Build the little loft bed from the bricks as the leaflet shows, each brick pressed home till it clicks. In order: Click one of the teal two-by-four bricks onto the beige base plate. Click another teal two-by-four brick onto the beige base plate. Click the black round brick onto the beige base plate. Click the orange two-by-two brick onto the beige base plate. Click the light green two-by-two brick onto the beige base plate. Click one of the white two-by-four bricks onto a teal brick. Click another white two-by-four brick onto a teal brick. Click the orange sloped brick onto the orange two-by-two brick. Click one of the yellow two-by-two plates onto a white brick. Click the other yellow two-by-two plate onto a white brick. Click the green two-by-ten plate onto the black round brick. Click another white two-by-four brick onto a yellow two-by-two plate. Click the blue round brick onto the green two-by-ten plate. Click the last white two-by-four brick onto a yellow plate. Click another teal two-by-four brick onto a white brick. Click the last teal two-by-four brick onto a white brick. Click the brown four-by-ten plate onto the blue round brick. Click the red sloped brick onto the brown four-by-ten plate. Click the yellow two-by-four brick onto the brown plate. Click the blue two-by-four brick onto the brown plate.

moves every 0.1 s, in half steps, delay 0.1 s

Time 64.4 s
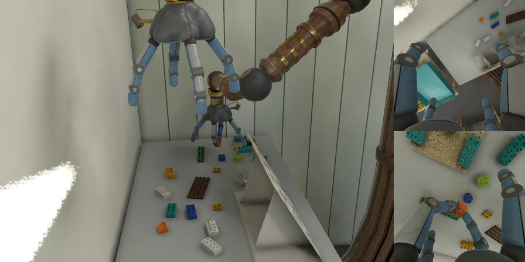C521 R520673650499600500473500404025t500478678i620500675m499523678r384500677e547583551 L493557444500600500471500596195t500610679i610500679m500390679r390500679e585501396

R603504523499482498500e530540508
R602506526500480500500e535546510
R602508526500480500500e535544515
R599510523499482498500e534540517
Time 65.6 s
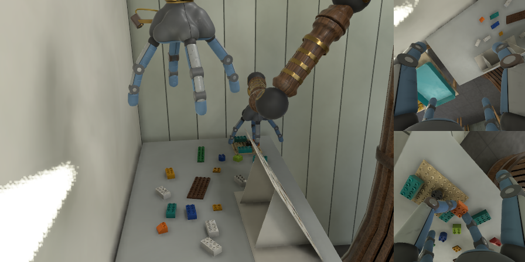C521 R562679660500600500500500400025t500478678i618500677m499523678r384500677e561601557 L493557444500600500471500596195t500610679i610500679m500390679r390500679e585501396

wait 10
Rt500520489i499500500m502471482
hold
hold
R501504502500498500500i499500500
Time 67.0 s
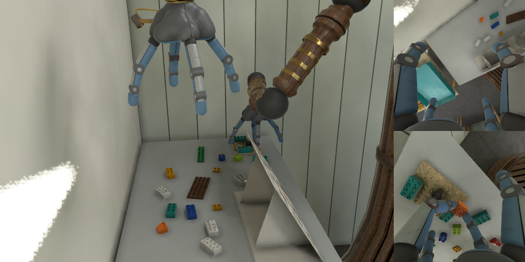C521 R562679660500600500500500400025t500478678i616500677m500522678r384500677e561601557 L493557444500600500471500596195t500610679i610500679m500390679r390500679e585501396

R499508503
R501512502
R502516499
R502520499
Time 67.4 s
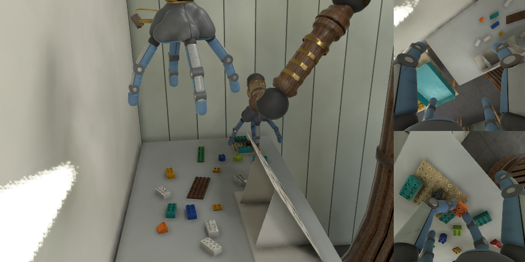C521 R561681660500600500501500400025t500478678i615500677m500522678r384500677e562602557 L493557444500600500471500596195t500610679i610500679m500390679r390500679e585501396

R502520499
R500514500
R500508500
R500506500
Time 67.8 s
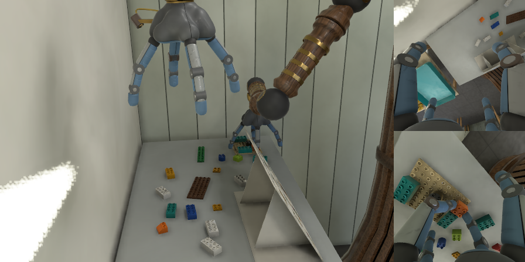C521 R561685660500600500501500400025t500478678i615500677m500522678r384500677e562602557 L493557444500600500471500596195t500610679i610500679m500390679r390500679e585501396

R500506500
R502504499
R502504499
hold
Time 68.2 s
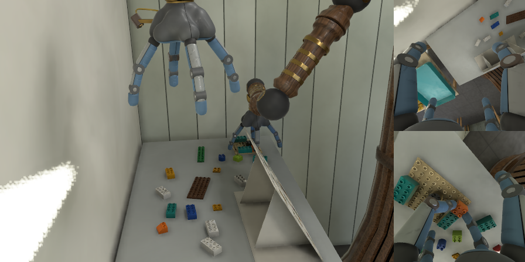C521 R561686660500600500501500400025t500478678i615500677m500522678r384500677e562602558 L493557444500600500471500596195t500610679i610500679m500390679r390500679e585501396

hold
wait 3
R503508501
R503514501
R502518499
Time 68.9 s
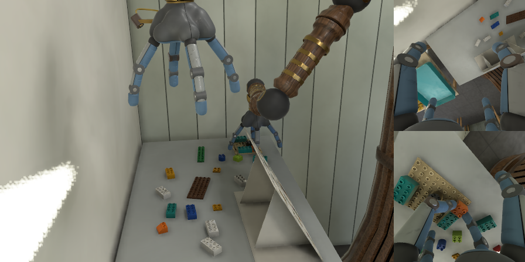C521 R561687660500600500501500400025t500478678i615500677m500522678r384500677e562602558 L493557443500600500471500596195t500610679i610500679m500390679r390500679e585501396

R502522499
R502524499t500520488m500471482e509508500
R502528499
R502528499
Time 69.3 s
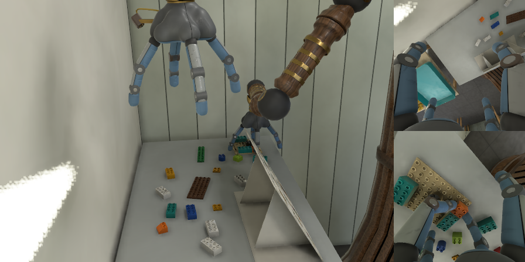C521 R561688660500600501501501400025t500478678i615500677m500523678r384500677e563603557 L494557443500600500471500596195t500610679i610500679m500390679r390500679e585501396

R502528499
hold
hold
R502516499t500510496m500484493
R502506499t500499500m500499500
